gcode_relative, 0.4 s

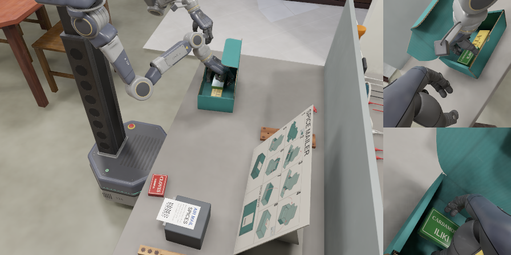R 502 35 34, 0 0 -100, 100 7 0, 76, tips 15 1 124, 24 92 125, 7 92 125, -10 40 63, -21 39 59. L 383 188 137, 0 0 -100, -91 42 0, 31, tips 15 -24 124, 23 -70 125, 6 -70 125, -10 -41 66, -22 -39 60. Base. Camera 698 -1132 942, -19 67 -72, 97 26 -1

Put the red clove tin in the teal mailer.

T1 G91 G1 X-2.4 Y-2.4 Z29.7 A0.0 B0.0 C0.0 S76.3
T1 M100 (ring) 0.0 -0.1 2.3
T1 M100 (little) -0.3 -0.2 1.0
T2 G91 G1 X0.0 Y0.0 Z0.0 A0.0 B0.0 C0.0 S31.1
